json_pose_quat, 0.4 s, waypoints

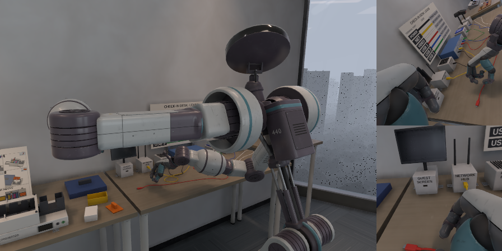R 649 217 850, 13 57 -81, 97 -23 0, 9, tips 24 37 133, 26 80 135, 8 54 93. L 595 492 1086, 14 -10 -98, -60 78 -17, 9, tips 24 -38 133, 26 -80 135, 9 -54 93. Base. Camera -566 791 1425, 81 -55 -18, -56 -83 0
{"right": {"position": [0.649, 0.217, 0.850], "rotation": [0.191, -0.747, -0.590, -0.241], "gripper": 0.009, "thumb": [0.024, 0.037, 0.133], "index": [0.026, 0.080, 0.135], "middle": [0.008, 0.054, 0.093]}, "left": {"position": [0.595, 0.492, 1.086], "rotation": [0.052, -0.324, 0.942, -0.072], "gripper": 0.009, "thumb": [0.024, -0.038, 0.133], "index": [0.026, -0.080, 0.135], "middle": [0.009, -0.054, 0.093]}, "base": [0.000, 0.000, 0.000]}

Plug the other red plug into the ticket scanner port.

{"right": {"position": [0.667, 0.255, 0.829], "rotation": [0.185, -0.753, -0.582, -0.244]}, "left": {"thumb": [0.024, -0.037, 0.133]}}
